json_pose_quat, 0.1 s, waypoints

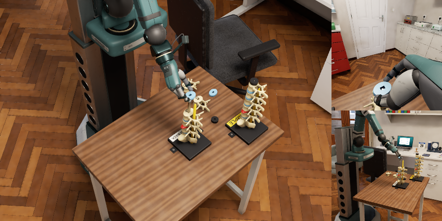R 529 -61 1042, 47 39 -80, 64 -77 0, 21, tips 15 21 124, 15 70 126, 7 43 68. Base. Camera 1212 -777 2183, -47 42 -78, 66 75 0
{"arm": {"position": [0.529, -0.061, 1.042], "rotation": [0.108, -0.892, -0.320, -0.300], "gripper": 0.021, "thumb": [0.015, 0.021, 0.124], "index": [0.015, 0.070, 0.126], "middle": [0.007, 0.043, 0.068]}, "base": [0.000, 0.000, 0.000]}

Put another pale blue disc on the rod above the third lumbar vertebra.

{"arm": {"position": [0.529, -0.060, 1.031], "rotation": [0.107, -0.893, -0.323, -0.296], "gripper": 0.007, "thumb": [0.015, 0.026, 0.124], "index": [0.016, 0.066, 0.125], "middle": [0.007, 0.043, 0.067]}, "base": [0.000, 0.000, 0.001]}
